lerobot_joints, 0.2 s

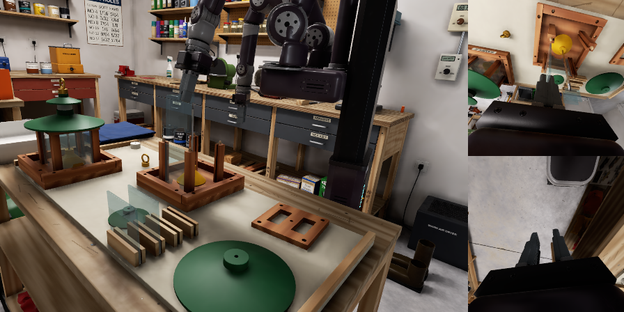R joints 2 30 49 96 3 5 -18, 362 -201 912, 0 0 -100, -22 98 0, 28. L joints 20 -17 59 115 -49 19 103, 288 330 1063, 7 29 -95, -97 24 0, 3. Torso joints 843. Base. Camera -225 1024 1175, 42 -85 -31, -88 -46 7
{"right_j1.pos": 2.4, "right_j2.pos": 29.8, "right_j3.pos": 48.8, "right_j4.pos": 96.3, "right_j5.pos": 2.7, "right_j6.pos": 4.8, "right_j7.pos": -17.8, "right_grip.pos": 30, "left_j1.pos": 19.7, "left_j2.pos": -17.1, "left_j3.pos": 59.4, "left_j4.pos": 114.7, "left_j5.pos": -49.1, "left_j6.pos": 19.2, "left_j7.pos": 102.9, "left_grip.pos": 3, "t1.pos": 843.4, "forward.pos": 0.0, "left.pos": 0.0, "turn_left.pos": 0.0}

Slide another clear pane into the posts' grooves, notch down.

{"right_j1.pos": 2.4, "right_j2.pos": 29.8, "right_j3.pos": 48.8, "right_j4.pos": 96.3, "right_j5.pos": 2.7, "right_j6.pos": 4.8, "right_j7.pos": -17.8, "right_grip.pos": 30, "left_j1.pos": 19.8, "left_j2.pos": -16.9, "left_j3.pos": 59.9, "left_j4.pos": 114.1, "left_j5.pos": -49.5, "left_j6.pos": 19.1, "left_j7.pos": 103.2, "left_grip.pos": 0, "t1.pos": 843.4, "forward.pos": 0.0, "left.pos": 0.0, "turn_left.pos": 0.0}
